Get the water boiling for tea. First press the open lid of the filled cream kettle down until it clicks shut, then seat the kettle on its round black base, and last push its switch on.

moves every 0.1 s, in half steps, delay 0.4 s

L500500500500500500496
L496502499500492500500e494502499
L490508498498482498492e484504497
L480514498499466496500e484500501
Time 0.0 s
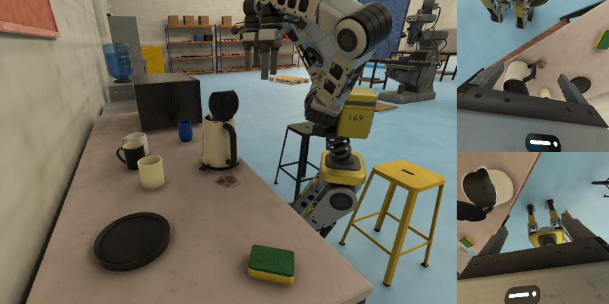C524 R524525510500600500537500593110e577488555 L531525447500600500463500407110e569496391

L472518499499450494491e489496506
L468522498499438494500e486496508
L464524496501434494491e478504500
L462524495501434494500e482502501
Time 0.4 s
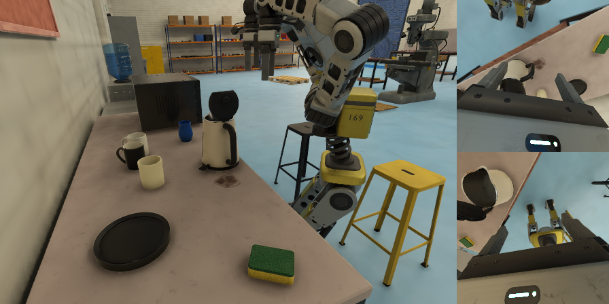C524 R524525510500600500537500593110e577488555 L530526447501600499473500404098e567496391

L464526498501434492491e482504501
L466524498503434492500e482506499
L464524498505434495491e487506496
L464524498505432497500e487506496
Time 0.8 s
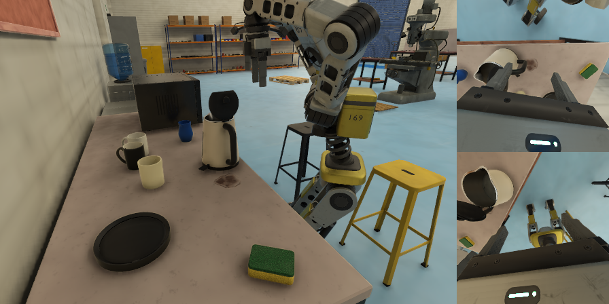C524 R524525510500600500537500593110e577488555 L523530446505600501513500401080e564496392

L465522500505432495491e483514491
L467520504505434495500e489508496
L468520507507434497497e491508494
L472516511506434499500e495506495
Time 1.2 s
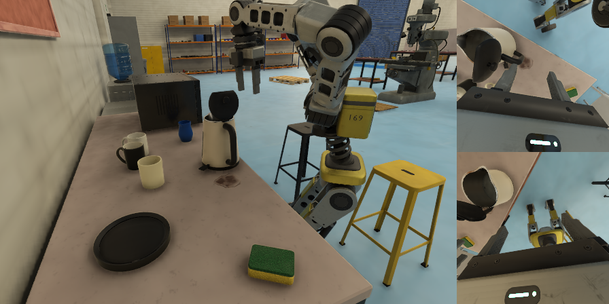C524 R524525510500600500537500593110e577488555 L514537445509599508565500424062e560497392

L473512515506434499500e492506497
L474510522506434499500e496500501
L475508526508434499500e498498502
L479506529508436501500e497496504
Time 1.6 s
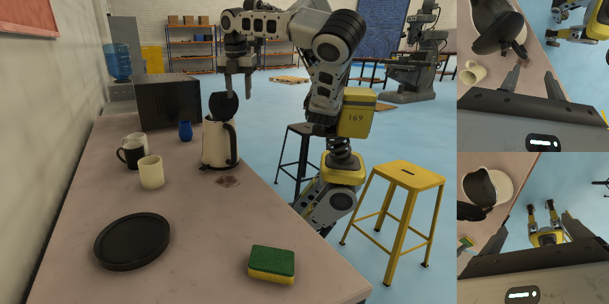C524 R524525510500600500537500593110e577488555 L508541446507599516592500460050e557499391

L483502529506444503500e495498503
L490500523504460501500e493500503
L494500513504474501500e494502501
L497500508e496502499
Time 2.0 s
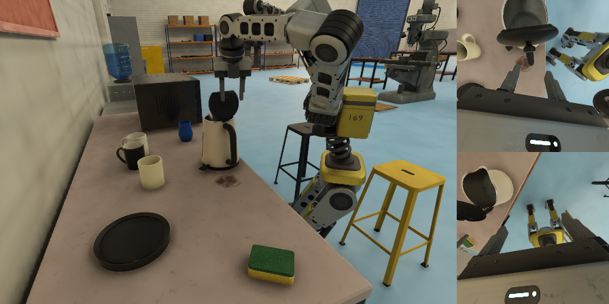C524 R524525510500600500537500593110e577488555 L501543451497597523599500516050e556499391

L500500502500496500500e498502500
L500500500
hold
hold
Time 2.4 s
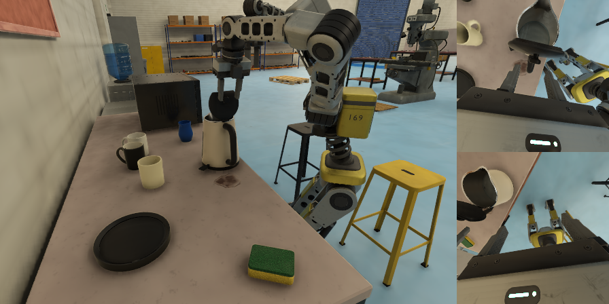C524 R524525510500600500537500593110e577488555 L499543456489597524591500542050e555499391

L494502513502500502500
L484504532506500503500
L477508549508500503500e465500516
L471510558509500504500e458500521
L471516560509500504500e463496526
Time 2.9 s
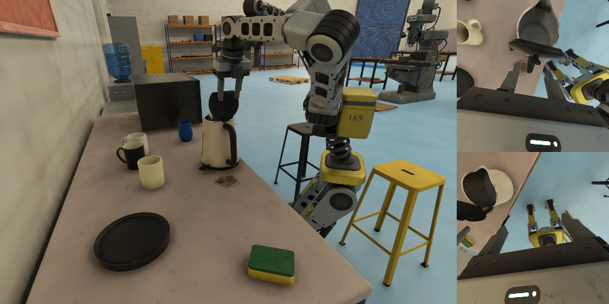C524 R524525510500600500537500593110e577488555 L499543456489597523590500543050e554499391

L473524558509500506500e460504521
L474534552511500506500e459512513
L478546545511500504500e467510512
L483550536508500503500e475506516
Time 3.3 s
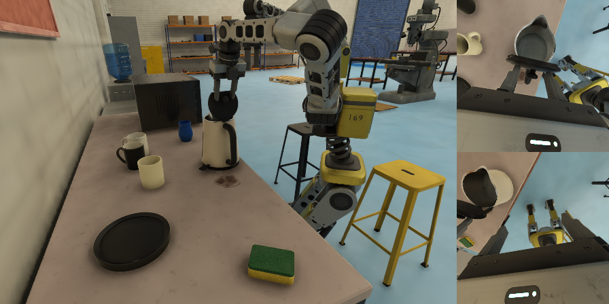C524 R524525510500600500537500593110e577488555 L494545466487595528590500543050e548498395

L487548528e475508514
L493540517e475514506
L497530508e482514499
L498520502e489510496
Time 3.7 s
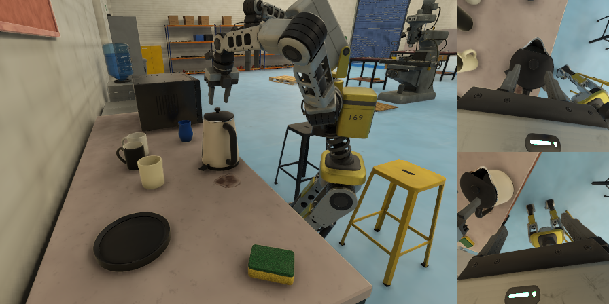C524 R524525510500600500537500593110e577488555 L489551476484593534590500543050e540499400

L500518502
L500522500
L500528500
L500530500
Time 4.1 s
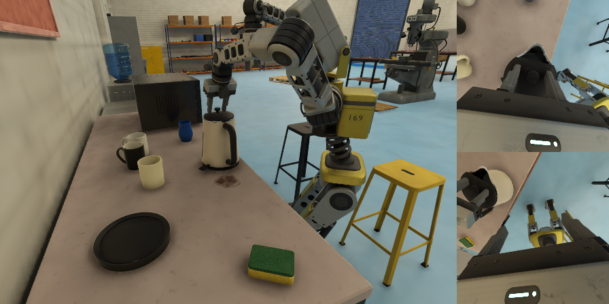C524 R524525510500600500537500593110e577488555 L487561482483592536590500543050e535501402

hold
hold
L501498496498498500505
L507468483500498500514
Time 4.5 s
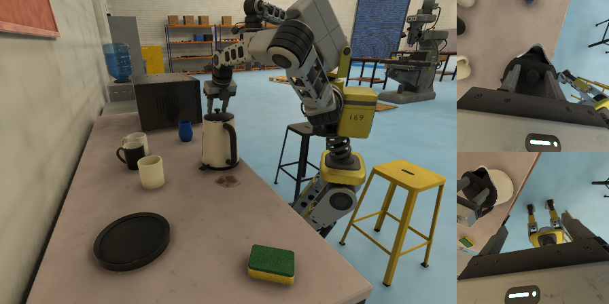C524 R524525509500600500537500593110e577487555 L487562482482591537590500543050e534502401

L525460441503500505500
L546476403505500505508
L549504397506500503500
L542520410504500501503
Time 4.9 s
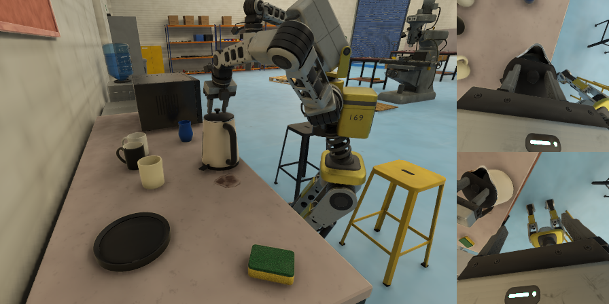C524 R524525510500600500537500593110e577488555 L487562481483591538590499543054e534503400

L534528433502500500500
L522532455
L512526476
L506514491498500500500
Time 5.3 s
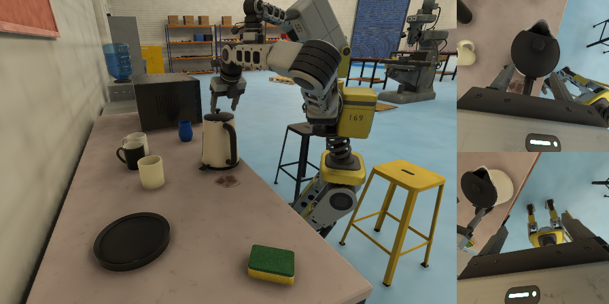C524 R524525509500600500537500593110e577488555 L495557464480589541590500543072e545515382

hold
hold
L500504500
L497522508
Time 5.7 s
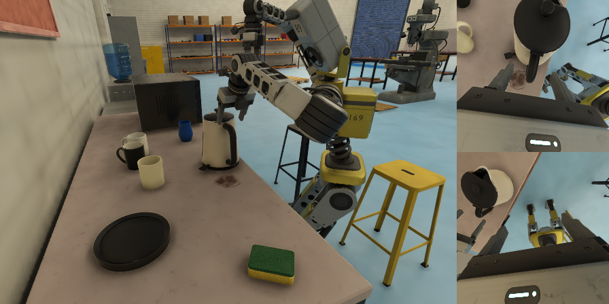C524 R524525510500600500537500593110e577488555 L500563454480588543590500543075e546539373

L493542515
L490556521
L488560522
L490554521
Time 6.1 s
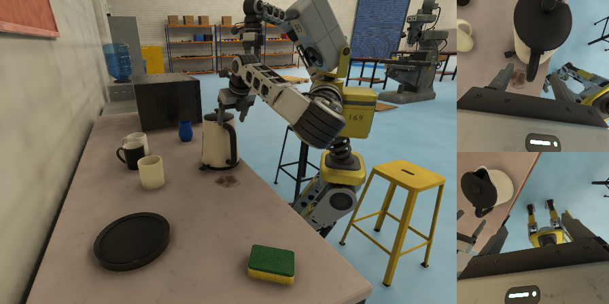C524 R524525510500600500537500593110e577487555 L500564454480588542590500543075e546540372

L491544517
L493536515
L493528515
L496516509
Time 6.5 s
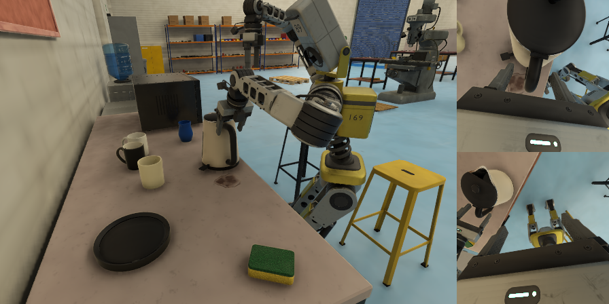C524 R524525510500600500537500593110e577487555 L498575458480589542590500543075e545539373

hold
L500500500502502500500
L500498500500502500460
L500500500500500500460
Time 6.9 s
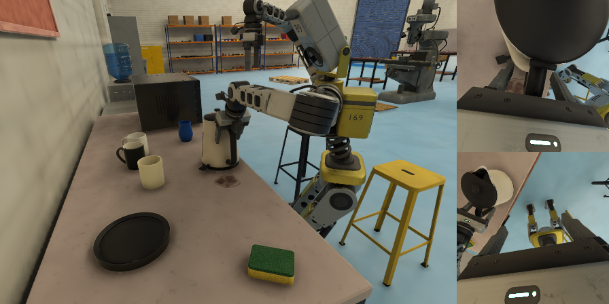C524 R524525510500600500537500593110e577487555 L497583461480589542590500543075e543534375

L500500500500500500460
L498500502502500500465
hold
hold
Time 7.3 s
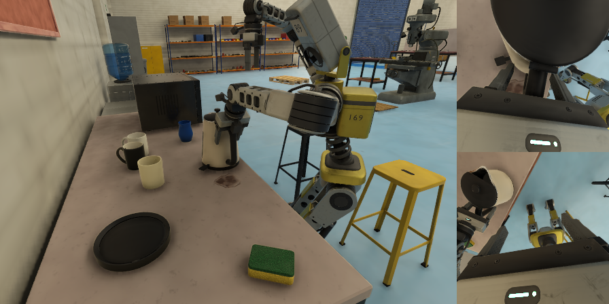C524 R524525510500600500537500593110e577487555 L496584462480588543590500543074e542534375

hold
hold
L501482504502494500500
L504462503502486500500
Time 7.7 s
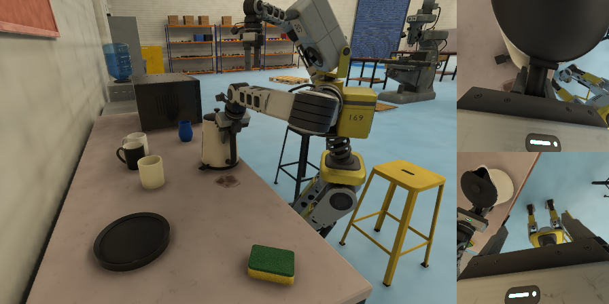C524 R524525510500600500537500593110e577487555 L496584461480589542591500543024e543534375

L505436493502476502500
L503422482505468507500e523512486
L500430467507470507500e512562478
L493454458507474505500e486628477
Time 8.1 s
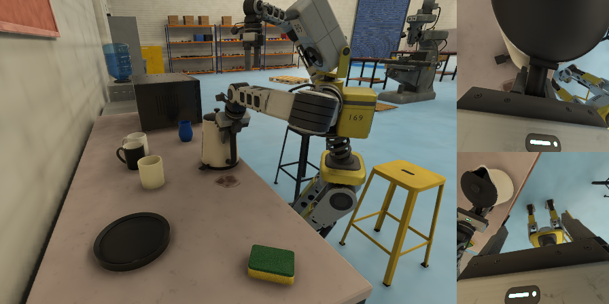C524 R524525510500600500537500593110e577488555 L497584461480589542590500543024e543533375

Re498502500 L490472455507476505500e458674499
L484482444507472505500e452680520
L481484436507470507500e471644527
L478490421507464505500e503608515
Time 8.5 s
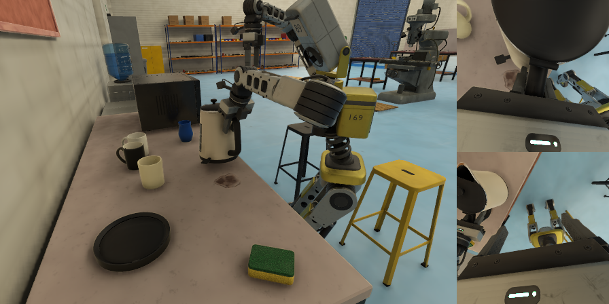C524 R524525510500600500537500593110e577488555 L498572456473590534579501562024e546532374

L478492417507464505500e522572504
L476492419505466505500e527546497
L474490420503466507500e530528491
L469490421503464507500e528514491
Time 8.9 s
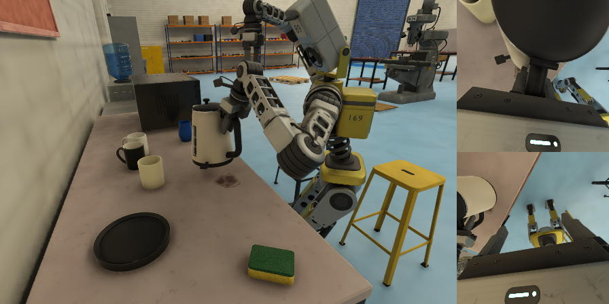C524 R523525510500600500537500593110e577488555 L496569445467590528566501575024e539562376

L463490422503464507500e526506488
L456488425503464509500e523494488
L454486429501464508500e516490489
L450486430501466508500e505488495
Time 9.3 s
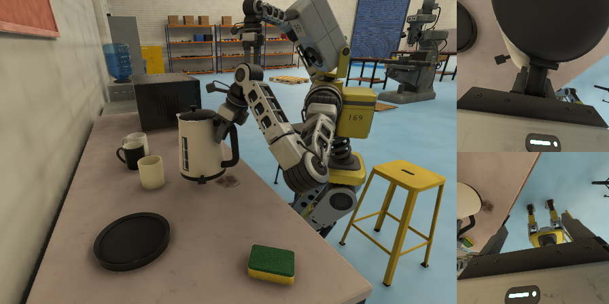C524 R523525510500600500537500593110e577488555 L490570425460590518541500591024e544571375

L445488431501466508500e501486496
L439488432501466508500
L439486432499466508500
L439488432498464510500
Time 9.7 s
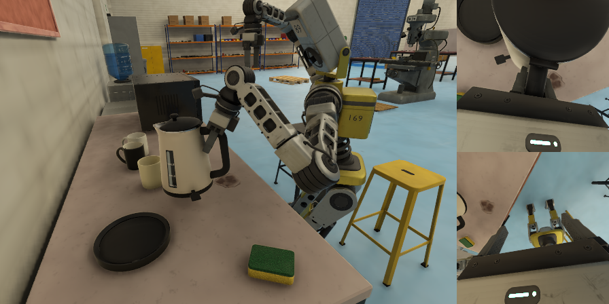C524 R523525509500600500537500593110e577488555 L483570410457590508517500598024e548568373

L439494432498464510500
L444500437499468508500
L453504445497472508500
L467502458497480508500
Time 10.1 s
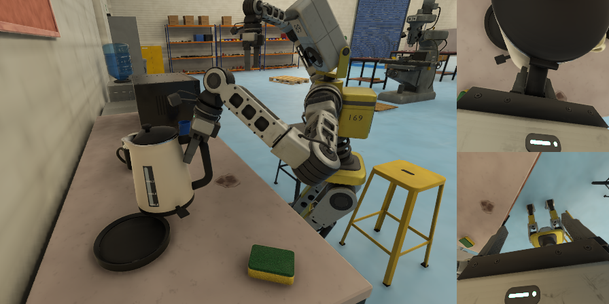C524 R523525509500600500537500593110e577488555 L470570395457590497491500600024e547561372

L477498471497486508500
L486492485
L495486495494498509500
hold
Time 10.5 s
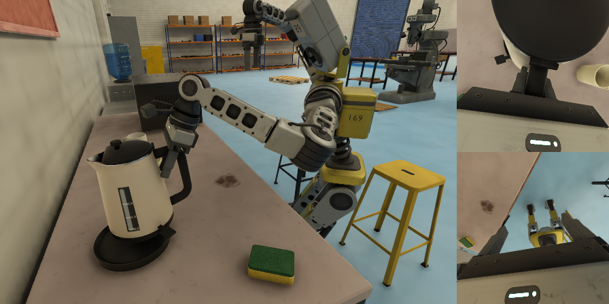C524 R523525509500600500537500593110e577488555 L458573381459590486466500594024e543552373

hold
L500488502496500509500
hold
L502492502
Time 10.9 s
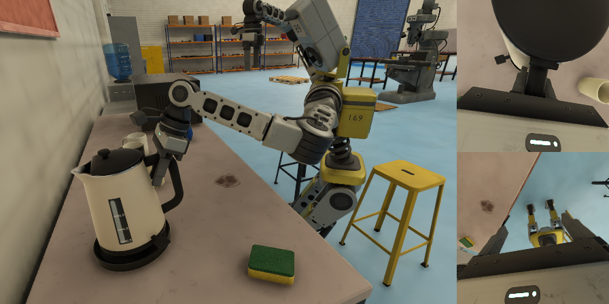C524 R523525509500600500537500593110e577488555 L453575375460590481457500590024e542550373

L502502502
L500512502497500508500
L500512502
L502508502
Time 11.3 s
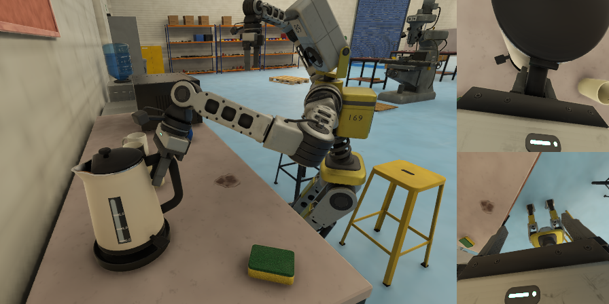C524 R523525509500600500537500593110e577488555 L453575375459589480457500590024e543551373

L502504502
L500502502
L500498502
L498506500500500500516
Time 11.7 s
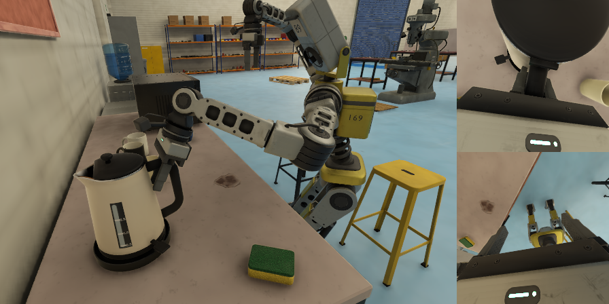C524 R523525509500600500537500593110e577488555 L453578375458589480457500590024e544553373

hold
hold
hold
hold
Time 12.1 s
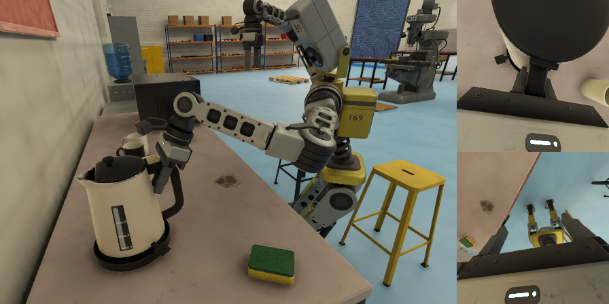C524 R524525509500600500537500593110e577488555 L453580375457588480457500590024e544554372

hold
L523500510500500500511
L545500522500502500514
L567500532
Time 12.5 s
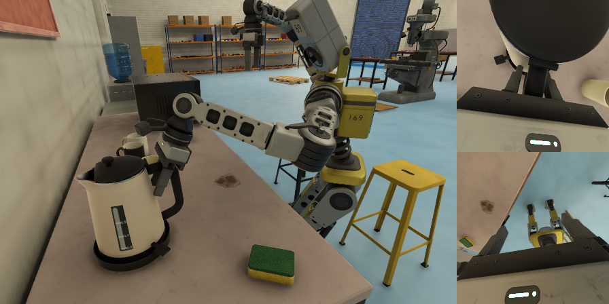C524 R524525510500600500537500593110e577488555 L453581375458588480457500590040e544554373

L585502534500500498482
L585512503500508498500
L569524466500520498473
L539536430500528498500
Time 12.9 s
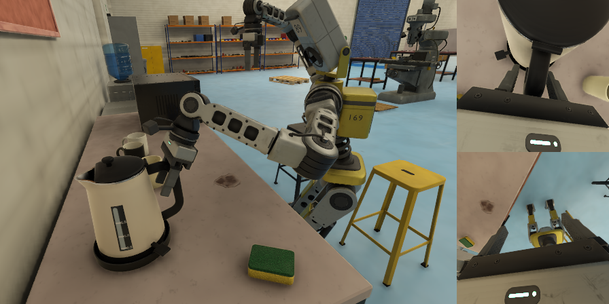C524 R524525510500600500537500593110e577488555 L458581377457588480458500591054e546560372

L510540408498534498490
L478544409500536500500
L451544420500536500500
L434540437498534500500
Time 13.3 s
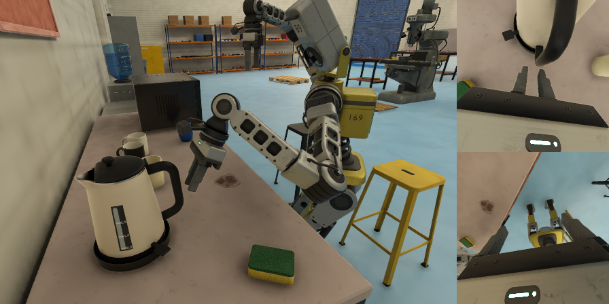C524 R524525510500600500537500593110e577488555 L475583378456588484465499593010e555578374

L429534453498530500500
L443524467500520500500
L463514477500512502500
L482506489
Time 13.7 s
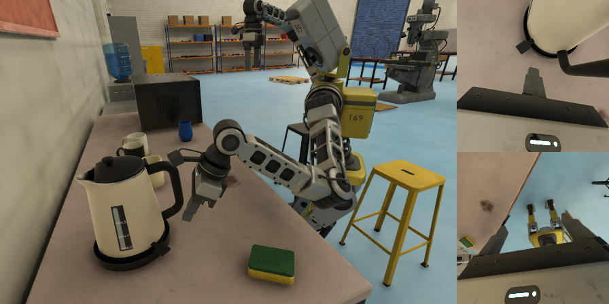C524 R524525510500600500537500593110e577488555 L473591361453588495487499599000e557581374

hold
hold
hold
L500514500
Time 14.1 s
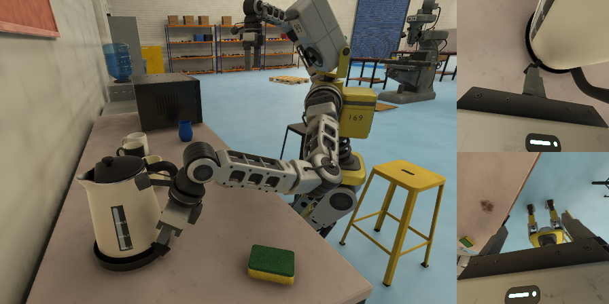C524 R524525510500600500537500593110e577488555 L460598352454589504506499600000e550571373

L502528500
L502530500
L500524500500502500500
L500522500
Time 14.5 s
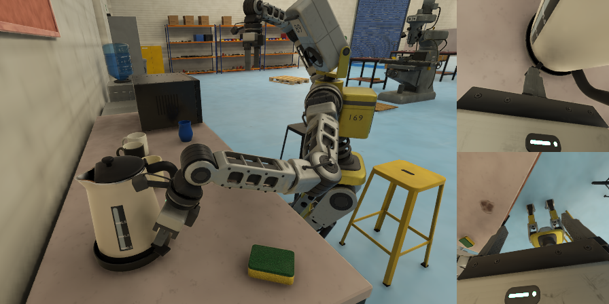C524 R524525510500600500537500593110e577488555 L459599351453588504508500600000e549571373

L500522500
L500512500
hold
L500512500
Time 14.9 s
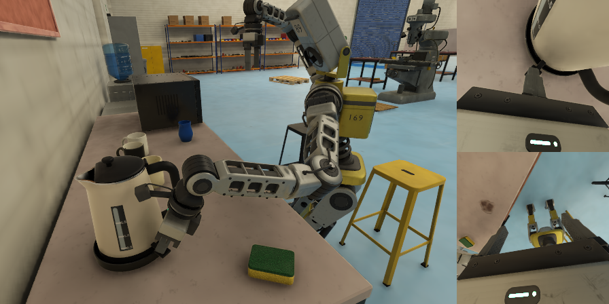C524 R524525510500600500537500593110e577488555 L459604351453588504508500600000e550573373

hold
L500508500
L502484498
L509452494500500498530
L530424481
L552416469500500500540
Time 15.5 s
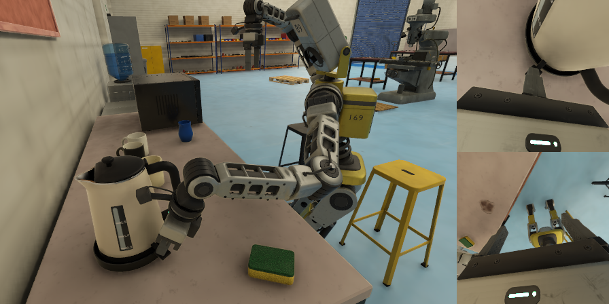C524 R524525510500600500537500593110e577488555 L459606351453588504509500600000e550574374

L562426460
L562438460500500500512
L550454468
L532470479
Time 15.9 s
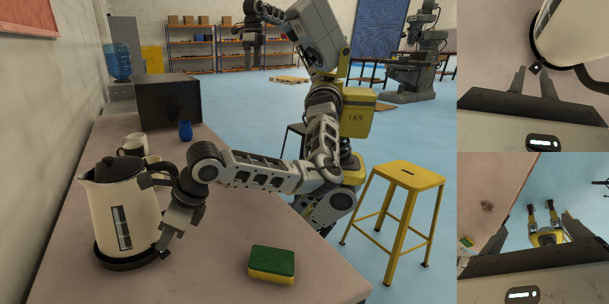C524 R524525510500600500537500593110e577488555 L462596349453588504509500600030e551572373

L516486491
hold
hold
hold
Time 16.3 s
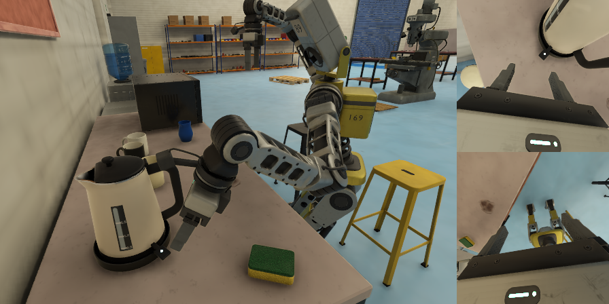C524 R524525510500600500537500593110e577488555 L475582340453588504509500600070e553571372

hold
hold
hold
hold
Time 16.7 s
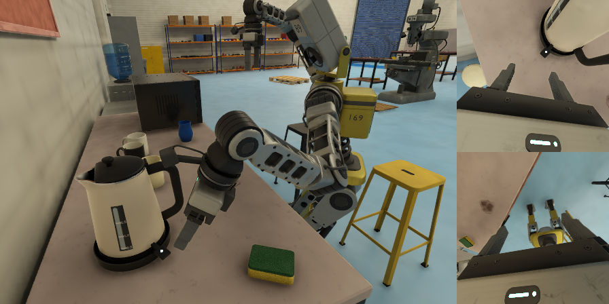C524 R524525510500600500537500593110e577488555 L477581340453588504509500600070e553571372

hold
hold
hold
hold
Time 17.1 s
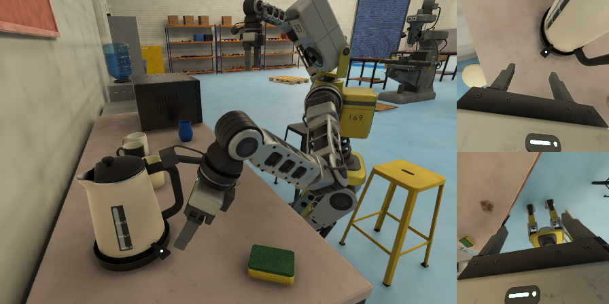C524 R524525510500600500537500593110e577488555 L477581340453588504508500600070e553571372

hold
hold
hold
hold
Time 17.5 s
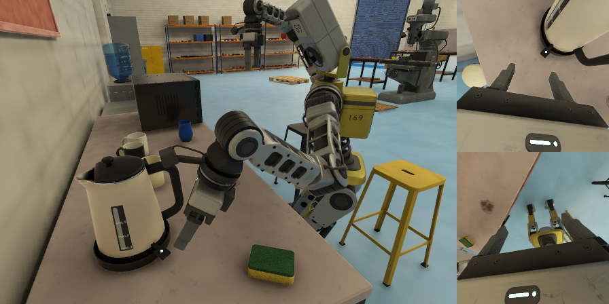C524 R524525510500600500537500593110e577488555 L477581340453588504508500600070e553571372

done
